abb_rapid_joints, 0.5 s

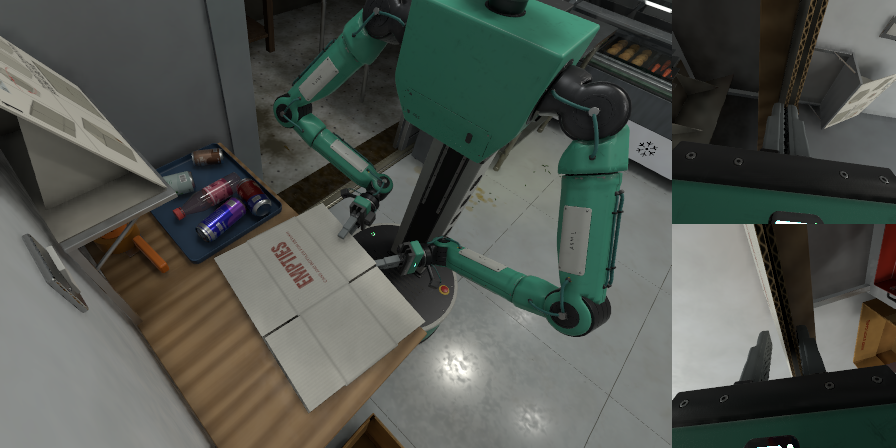R joints 24 34 -106 112 -64 -86 19, 357 -76 817, 97 17 -20, -21 3 -98, 28. L joints 29 35 -114 103 -83 -74 29, 345 52 805, 86 -51 0, -1 0 100, 2. Torso joints 736. Base. Camera 855 268 1667, -48 -37 -79, -69 72 9
T_ROB_R: MoveAbsJ [24.2,34.0,-105.9,111.8,-63.6,-86.2,19.4], vmax, fine, tool0;
T_ROB_R: g_MoveTo 28.0;
T_ROB_L: MoveAbsJ [29.3,35.4,-114.2,103.4,-83.4,-74.3,29.5], vmax, fine, tool0;
T_ROB_L: g_MoveTo 2.3;
Set_torso [736.2];
Set_base [0.0,0.0,0.0];

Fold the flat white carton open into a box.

T_ROB_R: MoveAbsJ [26.8,41.7,-110.2,111.2,-73.8,-84.7,25.4], vmax, fine, tool0;
T_ROB_R: g_MoveTo 40.0;
T_ROB_L: MoveAbsJ [28.8,35.0,-114.1,102.2,-83.8,-74.6,29.7], vmax, fine, tool0;
T_ROB_L: g_MoveTo 0.0;
Set_base [0.1,0.0,0.0];
